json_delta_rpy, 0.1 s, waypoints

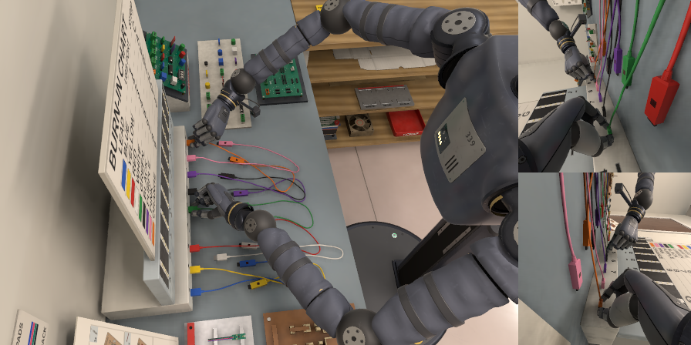R 665 -250 41, 82 19 -54, -9 98 20, 2, tips 11 35 125, 16 58 126, 6 45 62, -10 43 56, -22 42 51. L 645 -36 42, 84 0 -55, -5 100 -7, 3, tips 15 -34 124, 17 -58 126, 6 -45 63, -10 -43 56, -22 -42 51. Base. Camera 513 449 992, -3 -53 -85, -100 2 2

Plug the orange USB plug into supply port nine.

{"right": {"position": {"x": 11.1, "y": 0.8, "z": -2.1}, "rotation": {"roll": -0.5, "pitch": -0.3, "yaw": -0.1}, "grip": 0.00, "thumb": {"thumb_x": 4.9, "thumb_y": 27.9, "thumb_z": -11.2}, "index": {"index_x": 5.6, "index_y": -27.9, "index_z": -12.6}, "middle": {"middle_x": -0.1, "middle_y": -0.7, "middle_z": 0.7}, "ring": {"ring_x": -0.2, "ring_y": 0.2, "ring_z": 0.7}, "little": {"little_x": 0.7, "little_y": -0.9, "little_z": 0.8}}, "left": {"position": {"x": 11.2, "y": 2.3, "z": -2.1}, "rotation": {"roll": -0.1, "pitch": -0.3, "yaw": 0.6}, "grip": 0.00, "thumb": {"thumb_x": 2.6, "thumb_y": -26.9, "thumb_z": -11.0}, "index": {"index_x": 3.7, "index_y": 25.6, "index_z": -11.7}, "middle": {"middle_x": -0.1, "middle_y": 1.1, "middle_z": 1.3}, "ring": {"ring_x": -0.1, "ring_y": -0.1, "ring_z": -0.4}, "little": {"little_x": 0.4, "little_y": 0.7, "little_z": -0.3}}, "base": {"forward": 0.2, "left": 0.0, "turn_left": 0.0}}
